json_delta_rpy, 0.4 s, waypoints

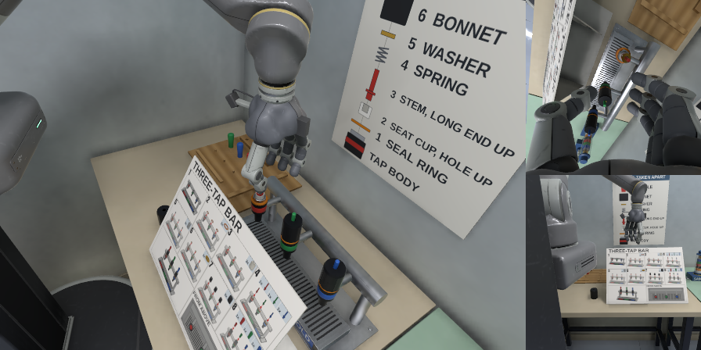R 633 -124 300, 6 5 -100, 76 65 7, 56, tips 0 -41 176, 30 38 178, 0 39 178, -30 38 178. Camera 473 -584 703, 22 73 -65, 97 -24 6

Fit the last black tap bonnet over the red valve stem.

{"arm": {"position": {"x": -99.9, "y": 108.9, "z": 21.8}, "rotation": {"roll": -0.2, "pitch": 0.5, "yaw": 6.9}, "thumb": {"thumb_x": 0.0, "thumb_y": -0.4, "thumb_z": 0.1}, "middle": {"middle_x": 0.0, "middle_y": 0.3, "middle_z": 0.0}, "ring": {"ring_x": 0.0, "ring_y": 0.1, "ring_z": -0.1}}}
